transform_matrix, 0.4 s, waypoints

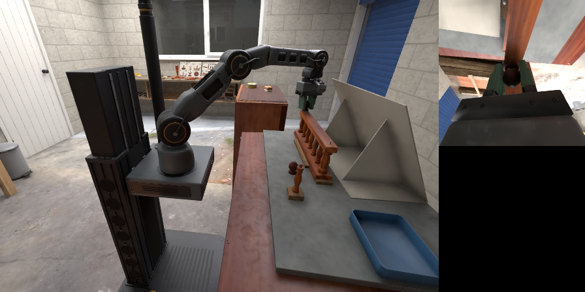R 581 241 164, 0 0 -100, -94 -33 0, 28. Base. Camera 316 -665 398, -11 89 -44, 99 13 0
matrix: 0.329 -0.944 0.002 0.581 -0.944 -0.329 0.002 0.241 -0.001 -0.003 -1.000 0.164; gripper: 0.028
base: 0.000 0.000 0.000

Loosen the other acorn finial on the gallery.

matrix: 0.487 -0.873 0.011 0.581 -0.873 -0.487 0.004 0.242 0.002 -0.011 -1.000 0.165; gripper: 0.043
